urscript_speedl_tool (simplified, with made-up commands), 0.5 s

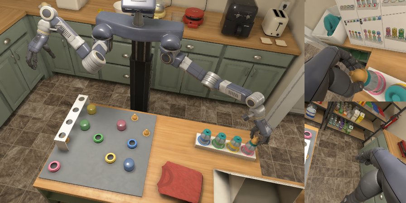R -512 708 905, 0 100 0, -57 0 -82, 96, tips 15 -12 123, 21 106 124, 4 106 125, -13 107 122, -28 104 102. L 627 959 644, 0 100 0, -64 0 77, 26, tips 15 -26 125, 24 -67 125, 6 -67 125, -10 -41 65, -22 -39 58. Base. Camera 1113, 5 73 68, 100 -7 0

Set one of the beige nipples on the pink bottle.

right: speedl(in_tool([0.000, 0.000, 0.000, 0.00, 0.00, 0.00]), a=5)
right: rq_move(0)
right: set_thumb([0.000, 0.000, 0.000])
right: set_index([0.000, 0.000, 0.000])
right: set_middle([0.000, 0.000, 0.000])
right: set_ring([0.000, 0.000, 0.000])
right: set_little([0.000, 0.000, 0.000])
left: speedl(in_tool([-0.001, 0.001, 0.032, 0.00, 0.00, 0.00]), a=5)
left: rq_move(193)
left: set_thumb([0.000, 0.000, 0.000])
left: set_index([0.000, 0.000, 0.000])
left: set_middle([0.000, 0.000, 0.000])
left: set_ring([0.000, 0.000, 0.000])
left: set_little([0.000, 0.000, 0.000])
set_base([0.000, 0.000, 0.000])
